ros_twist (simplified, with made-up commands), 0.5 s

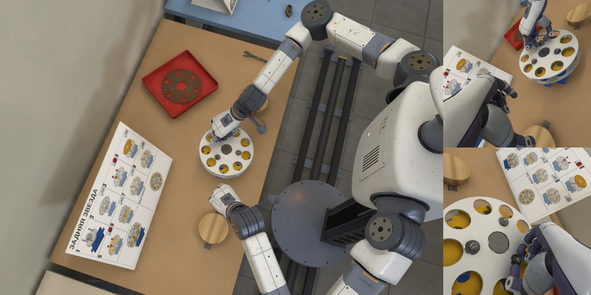R 538 -46 104, 0 -1 -100, 71 71 -1, 9, tips 18 30 106, 18 64 108, 7 44 74, -10 40 66, -21 39 60. L 459 196 196, 0 1 -100, -76 66 1, 49, tips 15 -3 124, 15 -91 125, 6 -44 74, -10 -40 66, -22 -39 60. Base. Camera 449 434 1321, 7 -34 -94, -96 -29 4

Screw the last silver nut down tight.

right_twist: {linear: {x: 0.004, y: 0.001, z: -0.002}, angular: {x: -0.01, y: 0.00, z: 1.04}}
right_gripper: {position: 0.009}
right_thumb: {thumb_x: 0.000, thumb_y: 0.000, thumb_z: 0.000}
right_index: {index_x: 0.000, index_y: 0.000, index_z: 0.000}
right_middle: {middle_x: 0.000, middle_y: 0.000, middle_z: 0.000}
right_ring: {ring_x: 0.000, ring_y: 0.000, ring_z: 0.000}
right_little: {little_x: 0.000, little_y: 0.000, little_z: 0.000}
left_twist: {linear: {x: 0.000, y: 0.000, z: 0.000}, angular: {x: 0.00, y: 0.00, z: 0.00}}
left_gripper: {position: 0.049}
left_thumb: {thumb_x: 0.000, thumb_y: 0.000, thumb_z: 0.000}
left_index: {index_x: 0.000, index_y: 0.000, index_z: 0.000}
left_middle: {middle_x: 0.000, middle_y: 0.000, middle_z: 0.000}
left_ring: {ring_x: 0.000, ring_y: 0.000, ring_z: 0.000}
left_little: {little_x: 0.000, little_y: 0.000, little_z: 0.000}
cmd_vel: {linear: {x: 0.000, y: 0.000}, angular: {z: 0.000}}
